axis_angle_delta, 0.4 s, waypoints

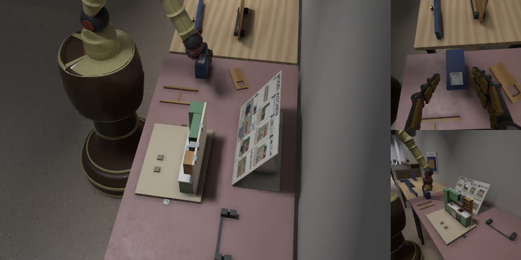R 492 -26 124, 12 54 -83, 98 -20 1, 77. Base. Camera 476 -1524 1511, -1 61 -79, 100 -2 -2

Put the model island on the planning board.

position: 0.7 2.6 -3.9; rotation: 0.05 0.08 1.00 0.5
base: 0.0 0.0 0.0
